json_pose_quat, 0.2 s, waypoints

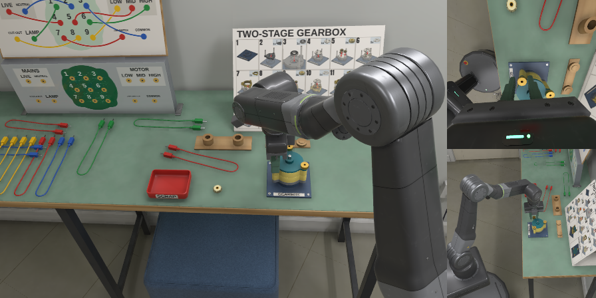R 554 81 90, 0 0 -100, 95 -32 0, 26. Base. Camera -88 352 861, 68 -15 -71, -29 -95 -8
{"arm": {"position": [0.554, 0.081, 0.090], "rotation": [0.001, -0.811, -0.585, 0.002], "gripper": 0.026}, "base": [0.000, 0.000, 0.000]}

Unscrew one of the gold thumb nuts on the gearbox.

{"arm": {"position": [0.554, 0.082, 0.090], "rotation": [-0.001, -0.929, -0.371, -0.002], "gripper": 0.000}}
